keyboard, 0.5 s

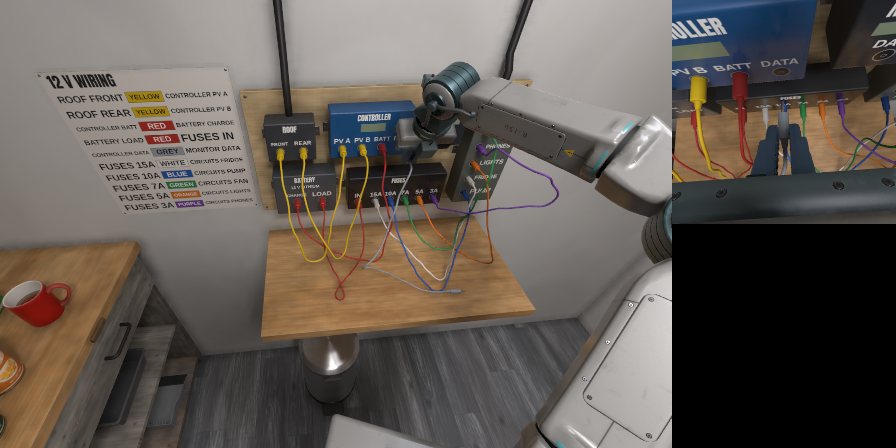R 171 368 625, -6 84 53, 99 1 11, 11. Base. Head 15 43. Camera 1576, 0 68 73, 100 0 0

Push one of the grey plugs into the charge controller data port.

> a2 f3 w19 x11
